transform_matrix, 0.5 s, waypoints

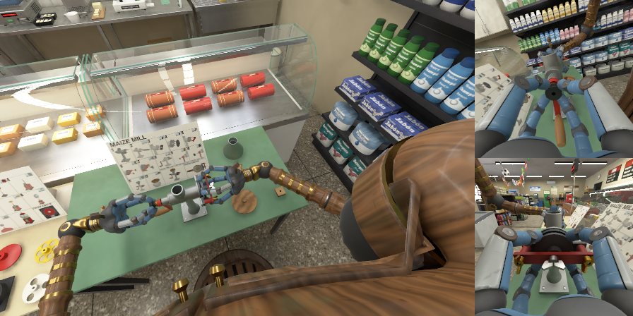R 458 -3 190, 0 100 0, 71 0 -71, 72, tips 0 -45 178, 45 0 178, 0 47 178, -46 0 178. L 457 219 190, 0 -100 0, -86 0 51, 28, tips 0 23 178, 24 0 178, 0 -24 178, -24 -1 178. Base. Camera 101 -24 900, 53 -19 -82, -34 -94 0
right matrix: 0.709 0.705 0.002 0.458 -0.004 0.001 1.000 -0.003 0.705 -0.709 0.003 0.190; gripper: 0.072; thumb: 0.000 -0.045 0.178; index: 0.045 0.000 0.178; middle: 0.000 0.047 0.178; ring: -0.046 0.000 0.178
left matrix: 0.507 -0.862 -0.002 0.457 0.003 0.004 -1.000 0.219 0.862 0.507 0.004 0.190; gripper: 0.028; thumb: 0.000 0.023 0.178; index: 0.024 0.000 0.178; middle: 0.000 -0.024 0.178; ring: -0.024 -0.001 0.178
base: 0.000 0.000 0.000

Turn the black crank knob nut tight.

right matrix: 0.709 0.705 -0.001 0.457 0.001 0.001 1.000 -0.001 0.705 -0.709 0.000 0.190; gripper: 0.058; thumb: -0.001 -0.025 0.170; index: 0.019 0.000 0.169; middle: -0.001 0.018 0.167; ring: -0.019 0.000 0.167
left matrix: 0.485 -0.874 -0.002 0.458 0.002 0.003 -1.000 0.220 0.874 0.485 0.003 0.190; gripper: 0.035; thumb: 0.000 0.027 0.178; index: 0.028 0.000 0.178; middle: 0.000 -0.028 0.178; ring: -0.028 0.000 0.178
